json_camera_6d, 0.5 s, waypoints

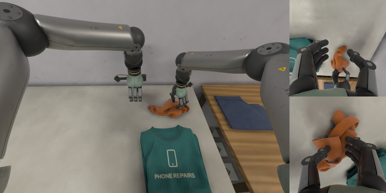R 210 42 769, 4 72 69, 57 55 -61, 38, tips 0 -29 145, 23 27 147, 0 27 147, -23 28 146. L -47 -11 647, 0 67 74, -1 -74 67, 49, tips 0 34 145, 23 -32 147, 0 -33 147, -23 -33 147. Base. Head 0 48. Camera 667, 0 -67 -75
{"right": {"position": [0.210, 0.042, 0.769], "rotation": [0.821, -0.422, 0.385, 0.570, 0.552, -0.609], "gripper": 0.038, "thumb": [0.000, -0.029, 0.145], "index": [0.023, 0.027, 0.147], "middle": [0.000, 0.027, 0.147], "ring": [-0.023, 0.028, 0.146]}, "left": {"position": [-0.047, -0.011, 0.647], "rotation": [-1.000, 0.009, -0.008, -0.012, -0.741, 0.672], "gripper": 0.049, "thumb": [0.000, 0.034, 0.145], "index": [0.023, -0.032, 0.147], "middle": [0.000, -0.033, 0.147], "ring": [-0.023, -0.033, 0.147]}, "base": [0.000, 0.000, 0.000], "head": [-0.002, 0.837]}

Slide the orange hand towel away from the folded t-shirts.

{"right": {"position": [0.208, 0.042, 0.771], "rotation": [0.821, -0.422, 0.386, 0.571, 0.575, -0.586], "gripper": 0.032, "thumb": [0.000, -0.023, 0.144], "index": [0.023, 0.023, 0.146], "middle": [0.000, 0.024, 0.146], "ring": [-0.023, 0.025, 0.146]}, "left": {"position": [-0.047, -0.011, 0.647], "rotation": [-1.000, 0.008, -0.008, -0.012, -0.741, 0.672], "gripper": 0.050, "thumb": [0.000, 0.034, 0.145], "index": [0.023, -0.033, 0.147], "middle": [0.000, -0.033, 0.147], "ring": [-0.023, -0.033, 0.147]}, "base": [0.000, 0.000, 0.000], "head": [-0.002, 0.837]}
